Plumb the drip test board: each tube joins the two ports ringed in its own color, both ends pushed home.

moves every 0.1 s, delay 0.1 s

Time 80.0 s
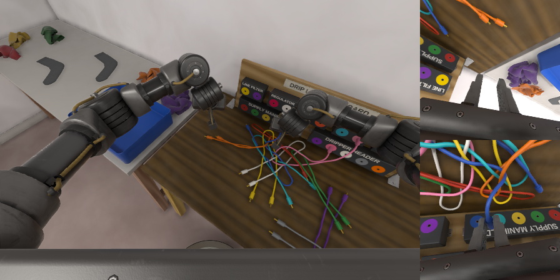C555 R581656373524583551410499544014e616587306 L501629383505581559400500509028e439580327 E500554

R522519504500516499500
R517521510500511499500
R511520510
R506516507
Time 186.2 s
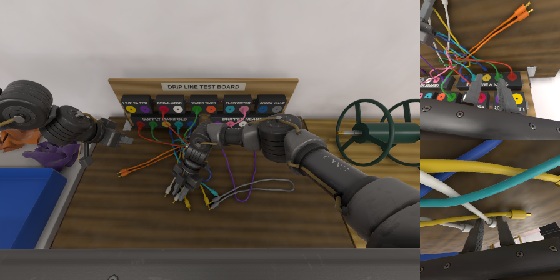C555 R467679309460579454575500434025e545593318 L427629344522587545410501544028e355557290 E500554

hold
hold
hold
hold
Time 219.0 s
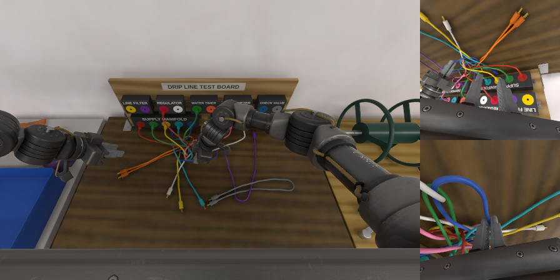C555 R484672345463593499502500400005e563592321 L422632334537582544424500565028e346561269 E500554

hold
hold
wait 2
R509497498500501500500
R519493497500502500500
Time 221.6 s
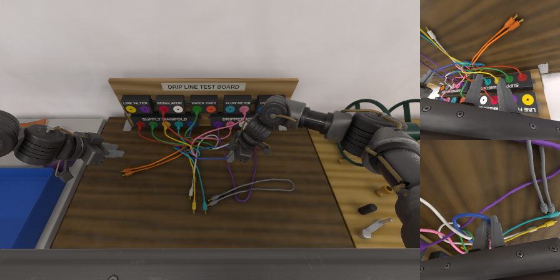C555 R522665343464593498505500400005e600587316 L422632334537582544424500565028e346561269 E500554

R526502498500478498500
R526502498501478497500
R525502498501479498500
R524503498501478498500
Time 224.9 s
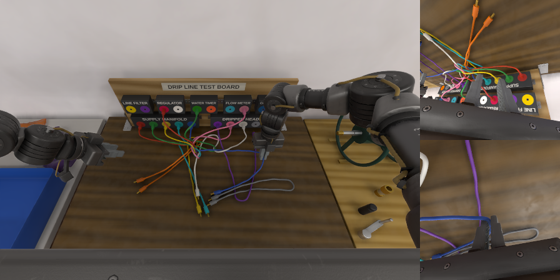C555 R557670347501598482600500505005e593568324 L422632334537582544424500565028e346561269 E500554

hold
hold
hold
R499503500500503500490
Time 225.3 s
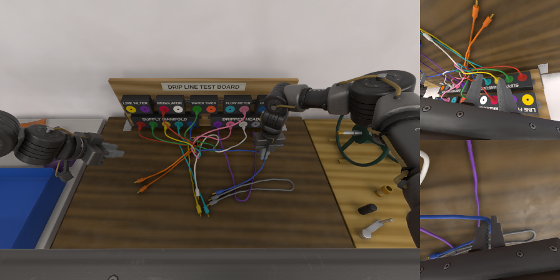C555 R557670347501598482600500508005e593568324 L422632334537582544424500565028e346561269 E500554

R497505499500506500500
R493509498499510500500
R490510499499513499500
R488512499499516499500
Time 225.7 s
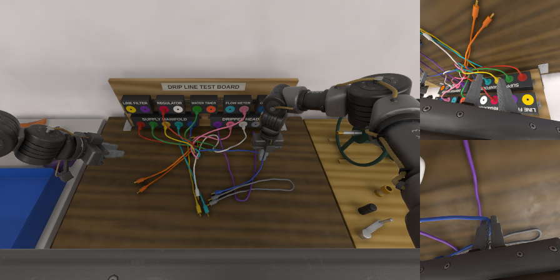C555 R555672347500598481600500499005e592569324 L422632334537582544424500565028e346561269 E500554

R488511498499516500500
R490510498499514501500
R492508499499511501523
R494506499499508500500
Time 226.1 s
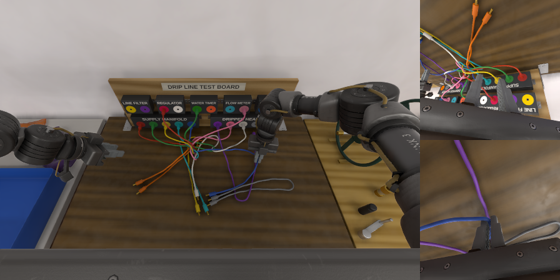C555 R551676347496598480598500479005e590574324 L422632334537582544424500565028e346561269 E500554

R496504499499505500500
hold
L500500500
R500499500
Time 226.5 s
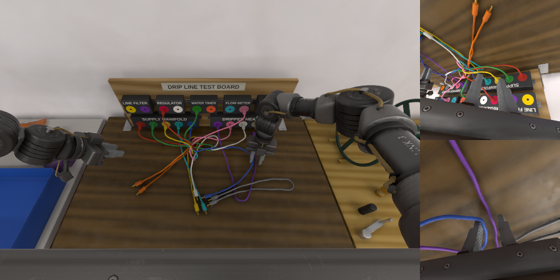C555 R550678346495598479596500474028e589576324 L422632334537582544424500565028e346561269 E500554

hold
hold
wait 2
R500491500
R499480499500501500500
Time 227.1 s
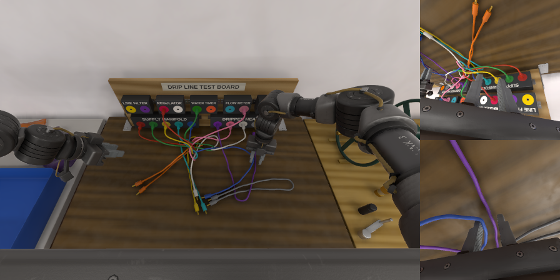C555 R550678346495598480596500474028e589576324 L422632334537582544424500565028e346561269 E500554

R496468494499505501500
R492462486496508501500e514478501
R488463480494512502500e514475501
R486468477493513502500e512480500
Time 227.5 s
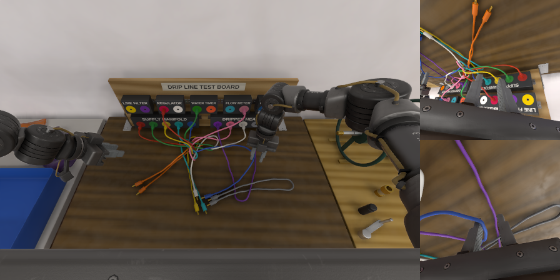C555 R548665343492597478594500467028e594568324 L422632334537582544424500565028e345561269 E500554

R488476478493513503500e513490498
R490481483494511503500
R493487488496508502500
R495492492497505501500
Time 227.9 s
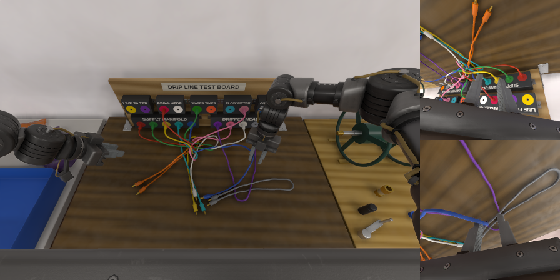C555 R543656336485595472588500452028e599565323 L422632334537582544424500565028e346561270 E500554

R497496495
hold
hold
hold
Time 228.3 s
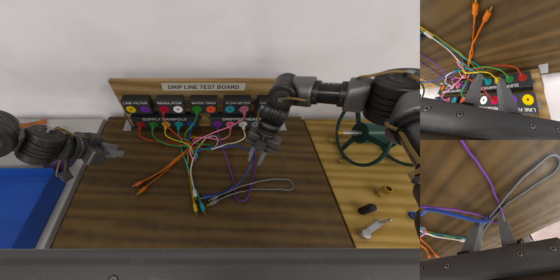C555 R542655334483594471586500449028e600565323 L422632334537582544424500565028e346561269 E500554

L505501499500504500500
L509503498500508500500
L514505497500514500500
L518507497500517500500
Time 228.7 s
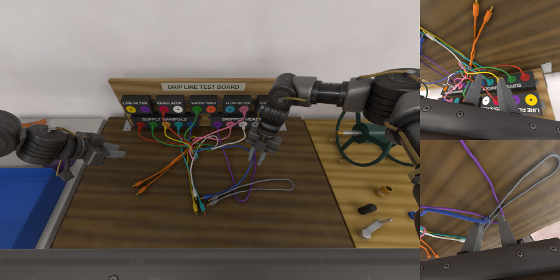C555 R542655334483594471586500449028e599565323 L424632334539582542427500569028e346562270 E500554

L521507496500520500500
L522508495500521500500
L521508495500521500500
L521508495500521500500
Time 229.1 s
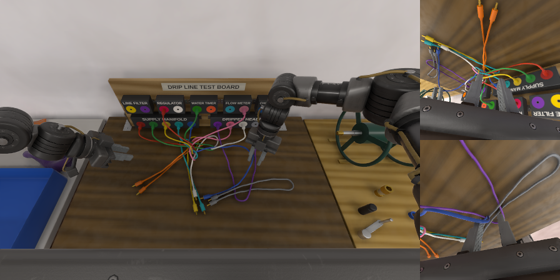C555 R542655334483594471586500449028e600565322 L431635332548582531446500584028e348564275 E500554

L521508495500521500500
L520507496500520500500
L520507496499520500500
L520507495500520500500
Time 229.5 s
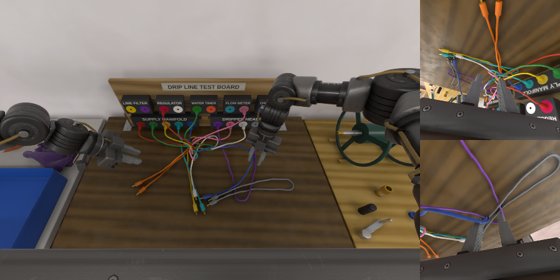C555 R542655334483594471586500449028e600565323 L439638330555582517472500596028e352567282 E500554

L521508495500521500500e517503526
L521508495500521500500
L521507496500520500500
L521507495500520500500
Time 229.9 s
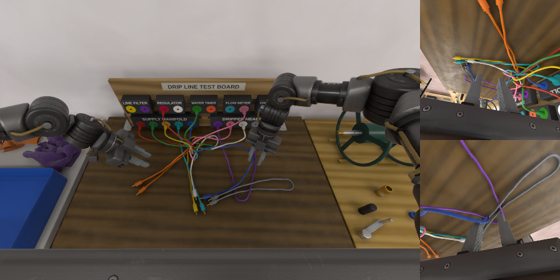C555 R542655334483594471586500449028e600565323 L447641328558582501499500600028e359568292 E500554

L520508495500520500500
L519508495500521501500
L520508495500521501500
L520507495500520500500
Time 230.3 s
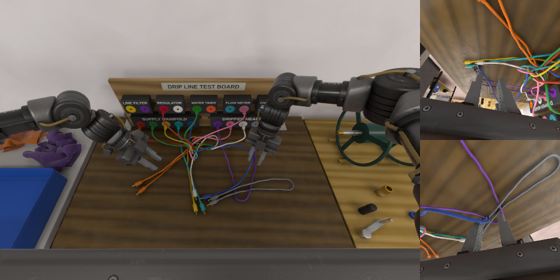C555 R542655334483594471586500449028e600564323 L455644326555582484529500596028e370570304 E500554

L520507495500520500500
L519507496500521500500
L519508496500521500500
L520508496500520500500
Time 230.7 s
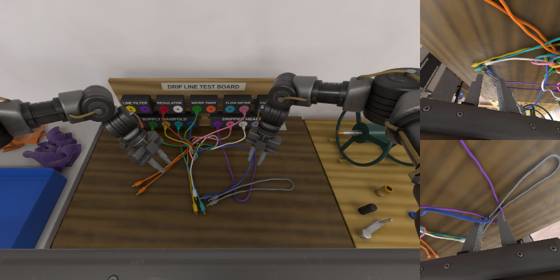C555 R542655334483594471586500449028e600564323 L462647325550582471551500586028e379571311 E500554

L520507496500520500500
L519507495500520501500e540495523
L519508495500521501500
L519508496500521500500
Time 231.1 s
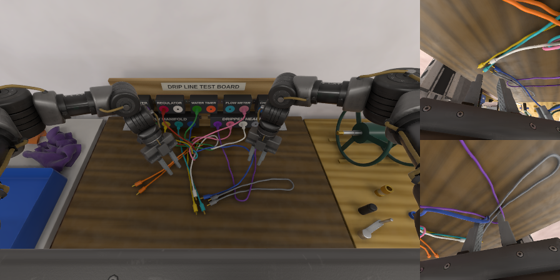C555 R542655334483594471586500449028e600565322 L469650323540582458572500569028e393571320 E500554

L519508496500520500500
L519508496500520500500
L519511495501520500500
L519514493500520500500
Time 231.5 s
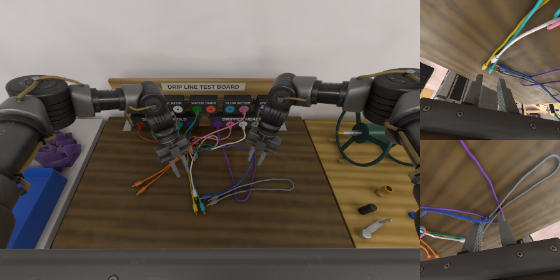C555 R542655334483594471586500449028e599565322 L477654321525582448590500544028e415569328 E500554

L515522491500515500500
L511526491500509500500
L505525492
L502518494
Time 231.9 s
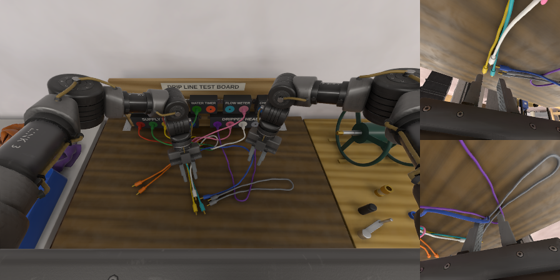C555 R542655334483594471586500449028e599565322 L482661318516582445596500528028e425572329 E500554

L500509496
hold
hold
hold
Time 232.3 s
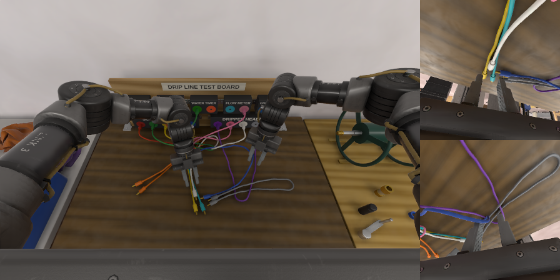C555 R542655334483594471586500449028e600565323 L483666317516582445596500527028e427576328 E500554

L501510496500501500505
L502520492500502500500
L503527490
L503526493
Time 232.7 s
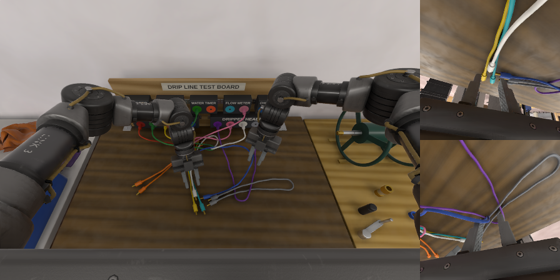C555 R542655334483594471586500449028e600565323 L484670315515582444597500525033e429580327 E500554

L502521495
L501515497
L499508499
hold
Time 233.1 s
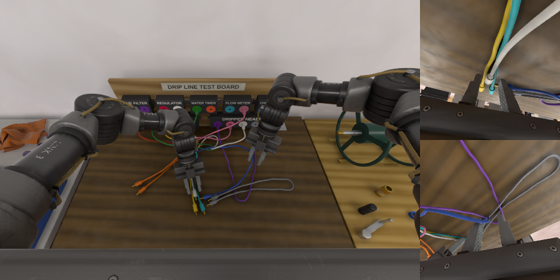C555 R542655334483594471586500449028e599565322 L484678313515582444597500525033e431584325 E500554

hold
L500500500500500500467
hold
hold
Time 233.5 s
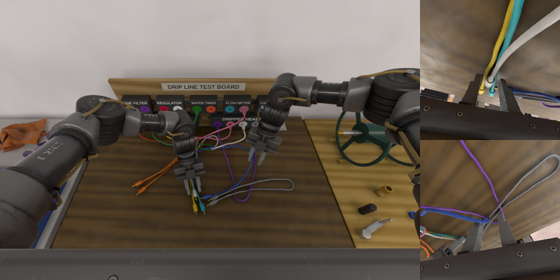C555 R542655334483594471586500449028e599565322 L484678313515582444597500525018e431584325 E500554

hold
hold
hold
hold
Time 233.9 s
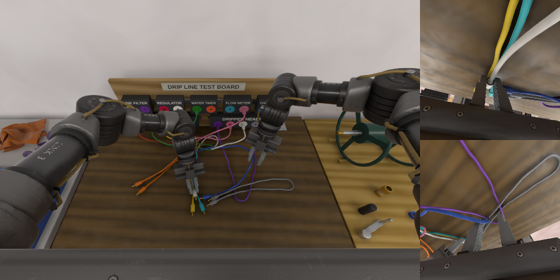C555 R542655334483594471586500449028e599565322 L484678313515582444597500525014e431584325 E500554

hold
L500491500
L500482501
L500476503
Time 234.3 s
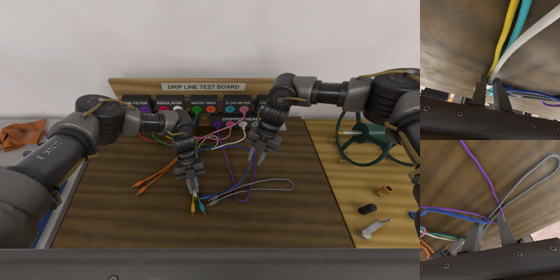C555 R542655334483594471586500449028e599565322 L484675313515582444597500525014e430582326 E500554

L500478503
L501486501
L500494500
hold
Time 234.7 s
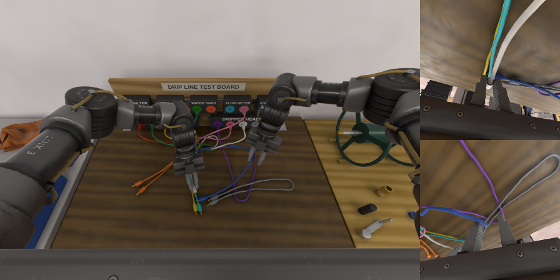C555 R542655334483594471586500449028e599565323 L484669314515582444597500525014e428579327 E500554

hold
L499488504
L498475507
L497458513e492468508
L496449516e492460508
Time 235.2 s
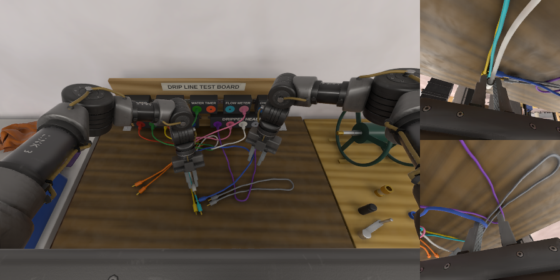C555 R542655334483594471586500449028e599565322 L484664316515582445597500525014e426573329 E500554

L494442521500497500500e488450507
L493443522500492500500e482455505
L493455522499486500500
L494469521499481500500
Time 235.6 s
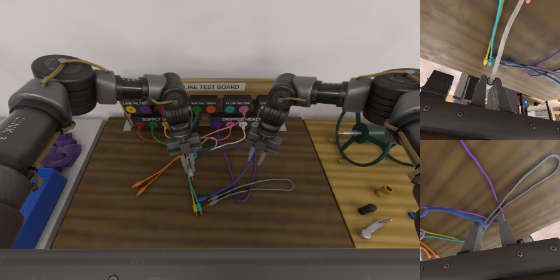C555 R542655334483594471586500449028e599565322 L482643324518582446595500531014e420557330 E500554

L495483519499479500500
L495489518499478499500
L496493517499479499500
L496493518499478499500
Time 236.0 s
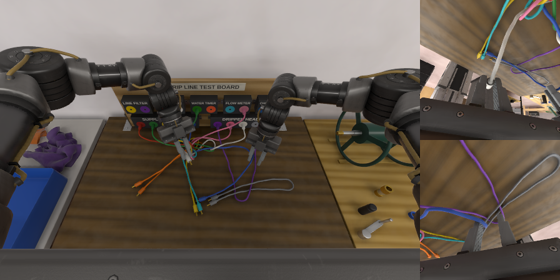C555 R542655334483594471586500449028e599565322 L480636331533581452583500556014e409558328 E500554

L496493517500478500500
L495492517500478500500
L495492517500479499500
L495492518500479499500
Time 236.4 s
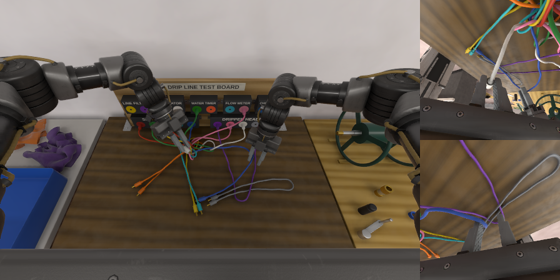C555 R542655334483594471586500449028e599565322 L478634337544581461566500575014e401560325 E500554

L495492518500478499500
L495493517500478499500
L495493517500478499500
L495494516500479499500
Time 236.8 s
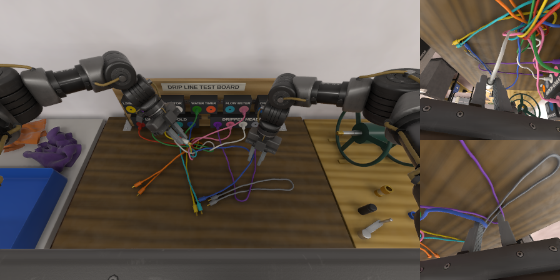C555 R542655334483594471586500449028e599565322 L476630345556580477538500592014e390563320 E500554

L496495515500478499500
L496496515500478500500
L496498513500478500500
L496499513500479500500
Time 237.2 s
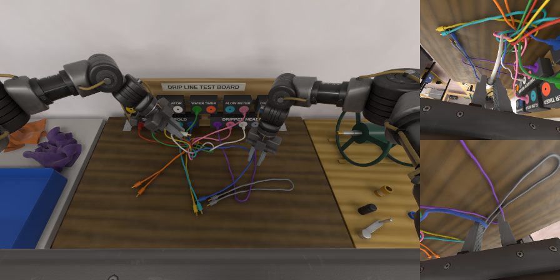C555 R542655334483594471586500449028e599565322 L475629350561579492514500599014e385566317 E500554

L496500512500479499500
L496500512501479499500
L496500512501478499500
L495500511500478500500
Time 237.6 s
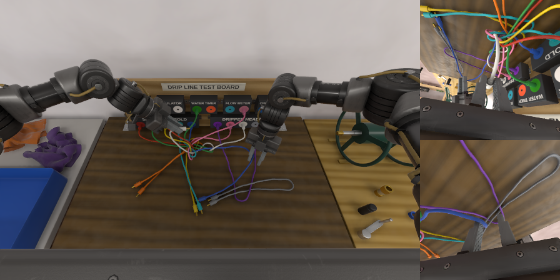C555 R542655334483594471586500449028e599565322 L473629356561579511482500598014e380570312 E500554

L496500511500478500500
L496500511501479500500
L496501512501479500500
L495500512501478500500
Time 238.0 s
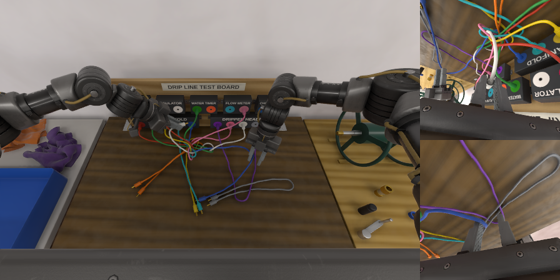C555 R542655334483594471586500449028e599565322 L472629360555578529454500589014e379572311 E500554

L496500511500478500500
L496500511501478500500
L496500511501479500500e508500506
L495500512501478500500e510499508
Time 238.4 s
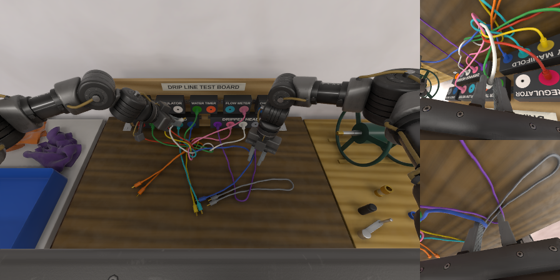C555 R542655334483594471586500449028e600565322 L470629364547578542433500574014e381573312 E500554

L495500512500478500500e511498510
L495501511500478500500e515500511
L495500511501478500500e518499512
L495500511501479500500e521497513
